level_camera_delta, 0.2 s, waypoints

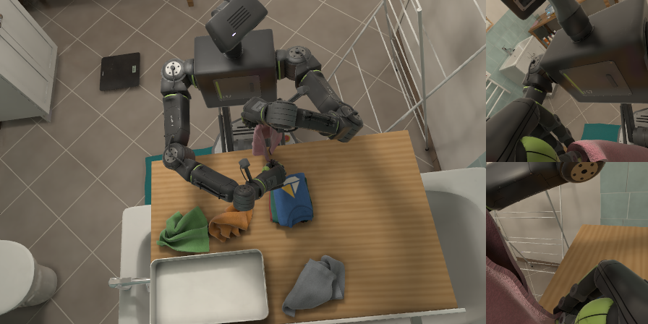R -36 1228 489, -10 72 69, 99 0 14, 0, tips 15 44 124, 22 51 126, 5 44 122, -13 47 122, -28 49 109. L -62 1047 567, -4 100 4, 70 6 -71, 0, tips 19 -42 123, 19 -59 125, 2 -49 126, -13 -48 122, -27 -49 110. Base. Camera 2248, -10 92 38, 99 11 0

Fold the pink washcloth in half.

R499494491t505537478i497475487m500494496r500500500l500500500 L500500500t501466480i501518493m502513493l500500500 B500500500
